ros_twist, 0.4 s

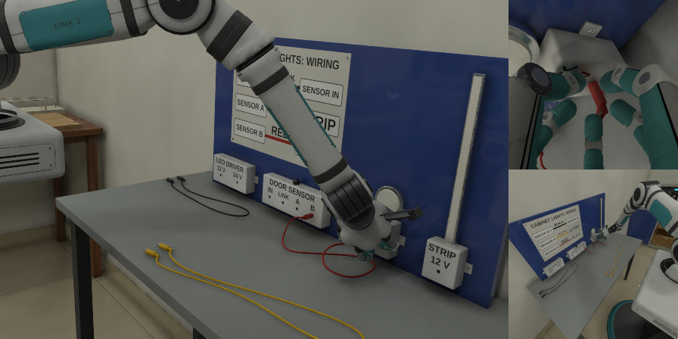R 712 -339 874, 75 28 -61, -67 31 -68, 33, tips 0 -24 147, 23 -8 146, 14 20 147, -14 20 147, -23 -8 147. Base. Camera -113 -912 1301, 62 73 -29, 77 -64 5

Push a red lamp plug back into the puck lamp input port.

twist: {linear: {x: 0.010, y: 0.017, z: -0.029}, angular: {x: 0.00, y: 0.00, z: 0.00}}
gripper: {position: 0.033}
thumb: {thumb_x: 0.000, thumb_y: 0.000, thumb_z: 0.000}
index: {index_x: 0.000, index_y: 0.000, index_z: 0.000}
middle: {middle_x: 0.000, middle_y: 0.000, middle_z: 0.000}
ring: {ring_x: 0.000, ring_y: 0.000, ring_z: 0.000}
little: {little_x: 0.000, little_y: 0.000, little_z: 0.000}
cmd_vel: {linear: {x: 0.000, y: 0.000}, angular: {z: 0.000}}
